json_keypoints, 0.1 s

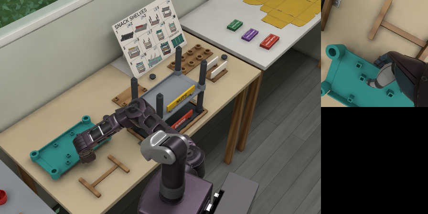R 585 -277 41, 71 -50 -49, -50 13 -86, 31, tips 12 17 104, 18 62 105, 3 61 105, -10 62 102, -23 63 92. Base. Camera -196 545 1405, 32 -62 -71, -88 -47 1
{"arm": {"points": [499.5, -216.6, 100.2, 597.9, -279.8, 63.1, 572.0, -273.3, 19.1], "thumb": [12.1, 17.4, 104.4], "index": [17.9, 61.5, 105.1], "middle": [3.4, 61.3, 105.2], "ring": [-10.2, 62.1, 102.4], "little": [-23.3, 63.2, 91.8]}, "base": [0.0, 0.0, 0.000]}

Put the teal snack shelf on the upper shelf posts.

{"arm": {"points": [505.8, -204.2, 95.7, 596.1, -281.2, 65.3, 574.6, -273.2, 21.5], "thumb": [12.2, 17.3, 104.4], "index": [16.9, 57.6, 105.1], "middle": [3.3, 61.6, 105.2], "ring": [-10.2, 61.9, 102.4], "little": [-23.6, 63.5, 91.2]}}
